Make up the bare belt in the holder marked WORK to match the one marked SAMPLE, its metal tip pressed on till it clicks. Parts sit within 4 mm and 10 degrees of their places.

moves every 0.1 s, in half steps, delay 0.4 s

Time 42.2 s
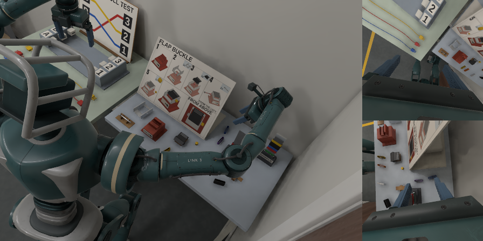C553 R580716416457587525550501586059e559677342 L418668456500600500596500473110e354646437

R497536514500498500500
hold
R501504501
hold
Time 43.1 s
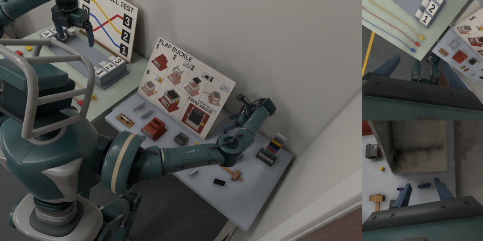C553 R578741427454586523545501589059e556685356 L418668456500600500596500473110e354646437

R499544499
R499534499
R501522499501500499479
hold
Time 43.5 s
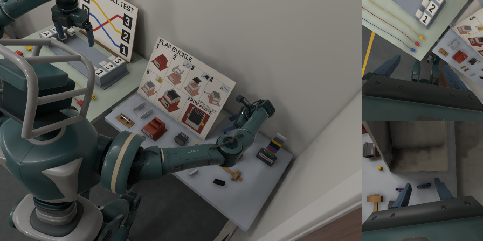C553 R578745427454586523545501589059e556687357 L418668456500600500596500473110e354646437

R500504500500500500500
hold
hold
hold
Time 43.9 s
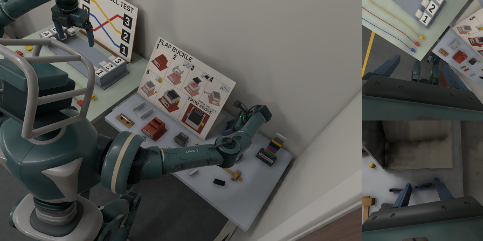C553 R578752427454586523545500589049e556690357 L418668456500600500596500473110e354646437

hold
R500484500
R500464500
R501432496499508499500
R501408490494518497500
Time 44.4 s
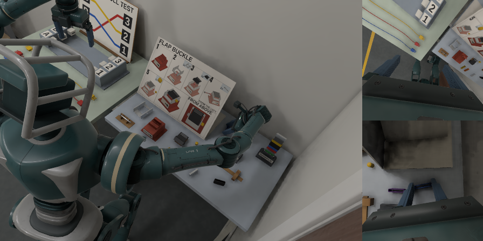C553 R578752427454586523545500589043e556690357 L418668456500600500596500473110e354646437

R503392477487536493500
R502390467483554489500
R505390462483564489500
R506390460487566490500
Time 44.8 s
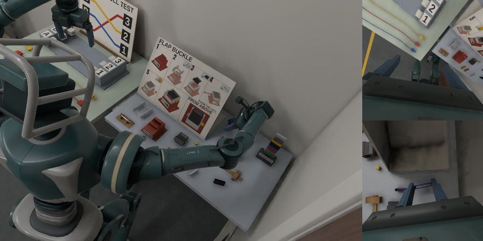C553 R578739426457587524551501586043e557684352 L418668456500600500596500473110e354646437

R505398462492566491500
R505410462494568491500
R505432462497568491500
R506456460499568493500
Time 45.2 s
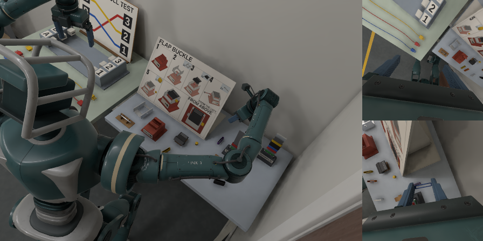C553 R579716418476592529582504557043e559678336 L418668456500600500596500473110e354646437

R505478459504568493500
R505492459509568494500
R505504459514568494500
R505512459516566496500e482528442 Le500502500
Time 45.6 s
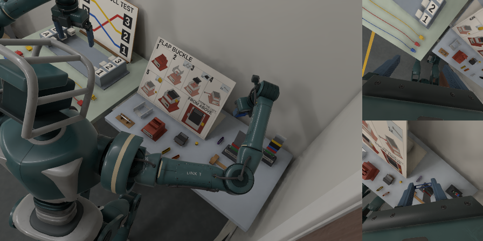C553 R580701410498594534599498511043e558678325 L418668456500600500596500473110e354646437

R505518459520562497500
R505518459520556497500
R500522460513536499500
R499520467506516500500
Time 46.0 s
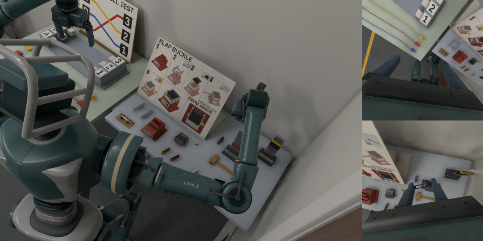C553 R581701401520590538593496463043e555682313 L418668456500600500596500473110e354647437

R499514482
R500504494500502500500
R500500500
hold
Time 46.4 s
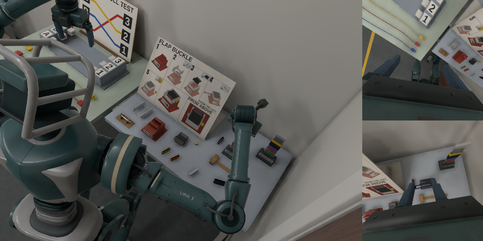C553 R582705393532586540579500439043e550686302 L418668456500600500596500473110e354647437

R501500501
R506504509
R511506514
R513508513
R508506509
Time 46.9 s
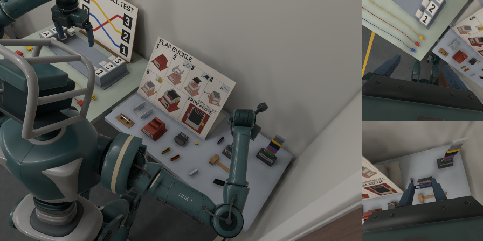C553 R582706392532586540578500438043e550687302 L418668456500600500596500473110e354647437

R503506506
R501508501
R500512500
R500518500
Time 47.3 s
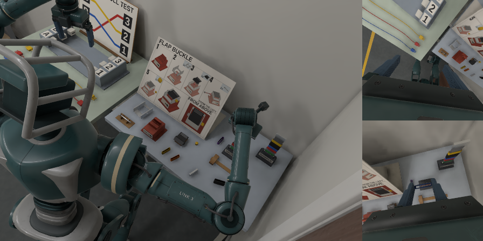C553 R584707394532586540578500438043e551686303 L418668456500600500596500473110e354647437

R500526500
R500536500
R500552500
R499566499
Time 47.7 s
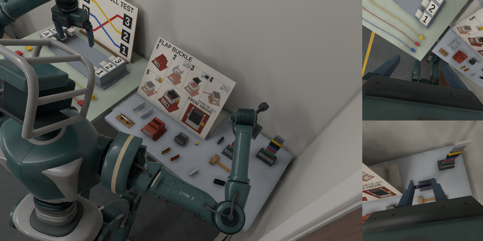C553 R584709395532586540578500438043e551686303 L418668456500600500596500473110e354647437

R499572499e493506487
R500568497e494508491
R500550500
R500530500500498500516
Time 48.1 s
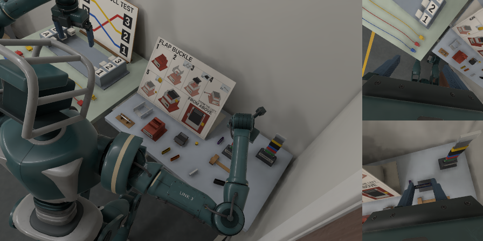C553 R584716395532586540578500438043e550686301 L418668456500600500596500473110e354647437

R500516500
hold
hold
R500500500
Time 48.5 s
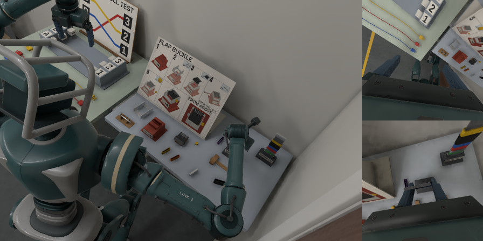C553 R584730395532586540578500438043e549687300 L419668456500600500596500473110e354647437

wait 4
R492492489
R480484474
R464480449496494501500
R451484425491488503500e455518440
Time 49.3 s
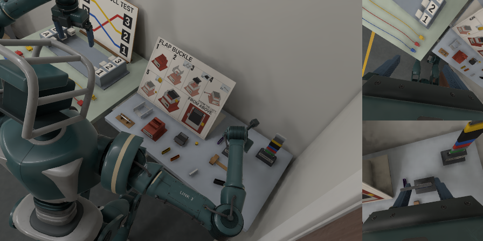C553 R584732395532586540579500439059e549686300 L418668456500600500596500473110e354647437

R447512406483474508500e445520433
R450542398476462513503e444512437
R453556401474460514500e448500447
R458550412479464513500e452496454
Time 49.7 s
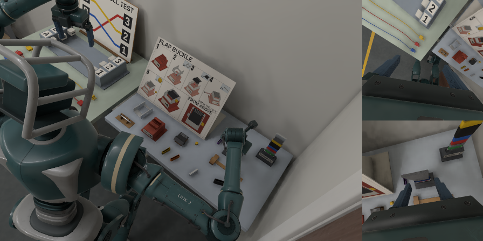C553 R579729387530587539581499441059e543688291 L418668457500600500596500473110e354647437

R471534436486472511500e468500473
R482522462490482507500
R493510482
R497504494499498501500
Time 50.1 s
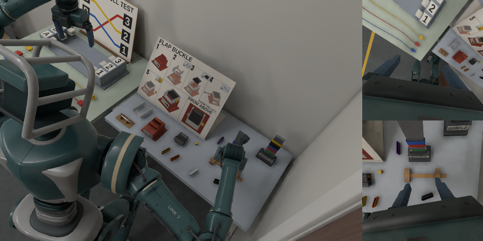C553 R569736369517593532591498460062e534690281 L418669456500600500596500473110e354647437

hold
R500500500
R500500500
R500510500
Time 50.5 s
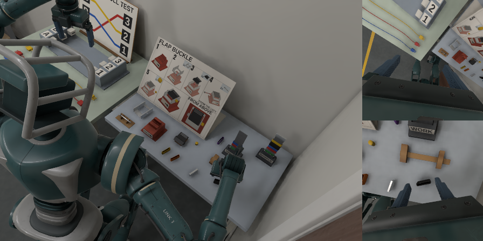C553 R565741360508596527596500473062e529690277 L418668456500600500596500473110e354647437

R500524500
R500540497
R500550497
R500544497
